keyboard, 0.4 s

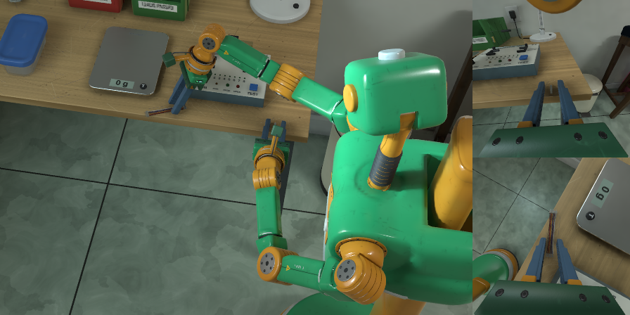R -95 1419 1169, -39 91 -12, -27 1 96, 22. L 153 1417 1111, 14 34 93, 99 0 -15, 26. Camera 1434, 3 81 58, 100 -4 0

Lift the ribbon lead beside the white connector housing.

R> f5 s1 L> d1 f6 w1
